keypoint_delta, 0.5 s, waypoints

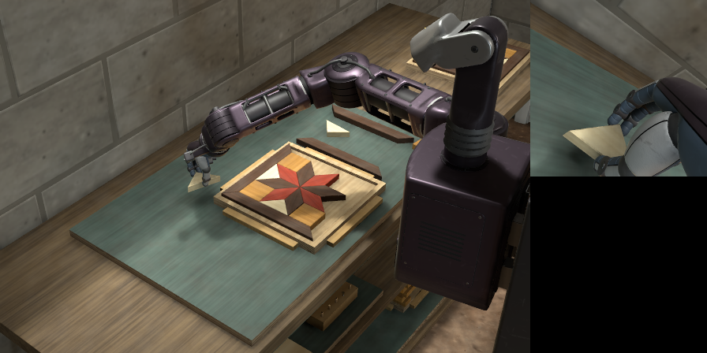R -151 1025 1384, 0 100 0, -51 0 86, 30, tips 13 19 104, 21 61 105, 5 60 105, -8 34 50, -18 33 45. Base. Camera 1924, -1 60 80, 100 1 0

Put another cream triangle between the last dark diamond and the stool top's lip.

R613491458500500517501501481t501508499i499496499m500496499r500501497l500501497 B500500500
